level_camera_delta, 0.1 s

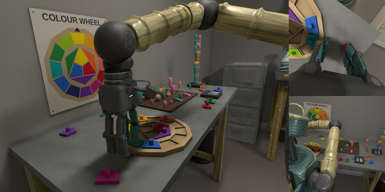R -59 218 371, 1 100 0, -39 0 -92, 50. Base. Camera 297, -1 27 96, 100 4 0

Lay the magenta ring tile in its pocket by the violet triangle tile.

R477501476500472501501 B500500500
